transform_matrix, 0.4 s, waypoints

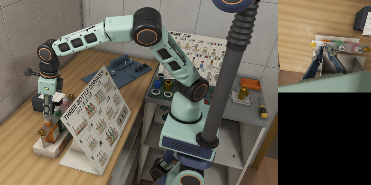R 557 248 1041, 15 6 -99, 42 -91 0, 18. Base. Camera -11 902 1722, 23 -79 -57, -95 -32 7
matrix: 0.895 0.419 0.150 0.557 0.414 -0.908 0.064 0.248 0.163 0.005 -0.987 1.041; gripper: 0.018
base: 0.000 0.000 0.000

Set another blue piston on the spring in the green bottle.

matrix: 0.901 0.411 0.142 0.554 0.405 -0.912 0.072 0.242 0.159 -0.007 -0.987 1.071
